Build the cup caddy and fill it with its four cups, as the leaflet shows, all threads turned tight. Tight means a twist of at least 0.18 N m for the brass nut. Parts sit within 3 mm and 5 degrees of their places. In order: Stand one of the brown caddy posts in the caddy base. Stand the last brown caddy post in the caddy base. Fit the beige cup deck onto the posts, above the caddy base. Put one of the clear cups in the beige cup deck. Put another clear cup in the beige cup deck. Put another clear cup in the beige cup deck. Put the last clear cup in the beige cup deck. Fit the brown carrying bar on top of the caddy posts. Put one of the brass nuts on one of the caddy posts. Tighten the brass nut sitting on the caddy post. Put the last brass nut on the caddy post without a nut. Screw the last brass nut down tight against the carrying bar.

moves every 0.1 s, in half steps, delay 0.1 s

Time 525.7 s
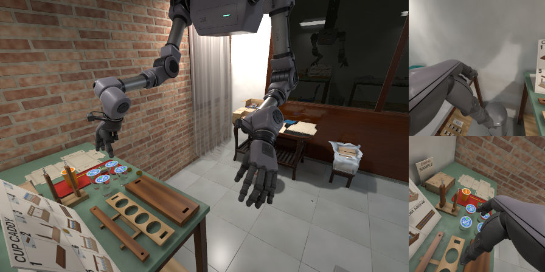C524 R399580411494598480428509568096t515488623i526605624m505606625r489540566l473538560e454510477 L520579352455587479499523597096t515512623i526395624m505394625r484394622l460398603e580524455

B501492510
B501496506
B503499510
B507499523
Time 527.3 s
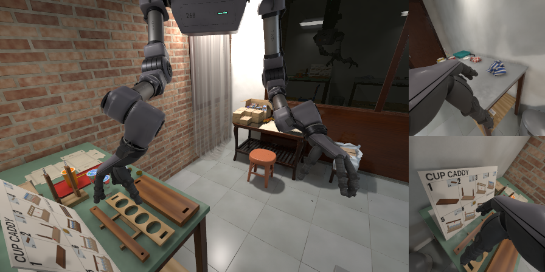C524 R441580344505598480403509523096t515488623i526605624m505606625r489540566l473538560e455510428 L576579354472587459450523584096t515512623i526395624m505394625r484394622l460398603e576524473

hold
hold
hold
hold
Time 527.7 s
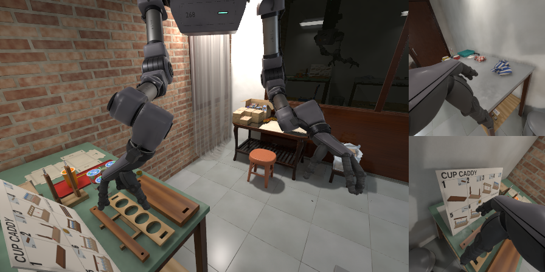C524 R445580341505598480402509519096t515488623i526605624m505606625r489540566l473538560e457510425 L579579355473587458447523582096t515512623i526395624m505394625r484394622l460398603e575524474

hold
hold
R493502503499500502500
R475508505498500506500
R446516513496500514500
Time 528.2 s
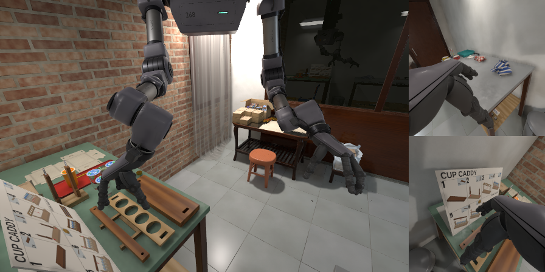C524 R445580341505598479402509519096t515488623i526605624m505606625r489540566l473538560e456510426 L579579355473587458447523582096t515512623i526395624m505394625r484394622l460398603e575524474

R415522521495498523500
R386526533494496532500
R359526544492494542500
R340520555490488548500
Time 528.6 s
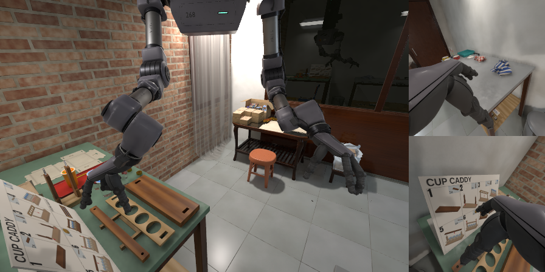C524 R428584345491597476402495518096t515488623i526605624m505606625r489540566l473538560e451514431 L579579355473587458447523582096t515512623i526395624m505394625r484394622l460398603e575524474

R326508566493482555500
R318494575496474562500
R322476579498464568500
R332458582504454572500
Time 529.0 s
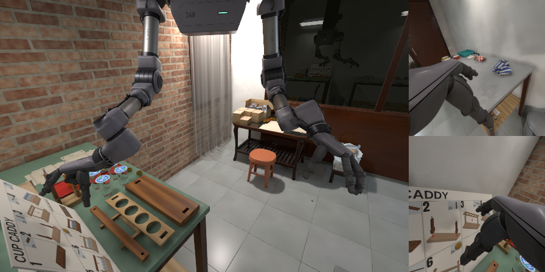C524 R388585360456584468411454504096t515488623i526605624m505606625r489540566l473538560e436523453 L579579355473587458447523582096t515512623i526395624m505394625r484394622l460398603e575524474

R357440569505442573500
R404428540503430562500
R462430506499420545500
R515446481499414523500
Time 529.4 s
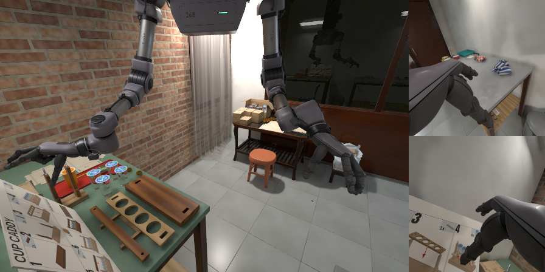C524 R363574370440562450441423475096t515488623i526605624m505606625r489540566l473538560e424523471 L579579355473587458447523582096t515512623i526395624m505394625r484394622l460398603e575524474

R551470473505416503500
R565492485518422490500
R565514507534432484500e467482540
R552528529547446483500e468480539
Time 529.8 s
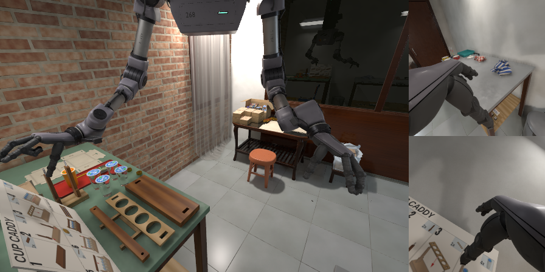C524 R371567366473562426471422445096t515488623i526605624m505606625r489540566l473538560e415519484 L579579355473587458447523582096t515512623i526395624m505394625r484394622l460398603e575524474

R535538552559460483500
R513540568565476488500
R492538578565494495500
R470530586565508502500
